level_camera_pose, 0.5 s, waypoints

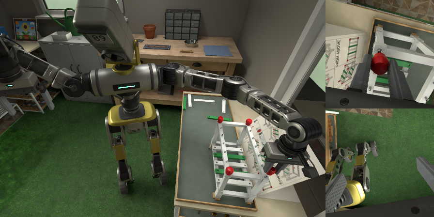R -445 370 432, 0 100 0, -97 0 -22, 110. L 383 561 313, 0 100 0, -99 0 13, 26. Base. Camera 844, -1 66 76, 100 1 0
R389593358500600500403500478110 L596640328500600500401500513026 B500500500

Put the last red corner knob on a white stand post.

L596647328501600500401501514000
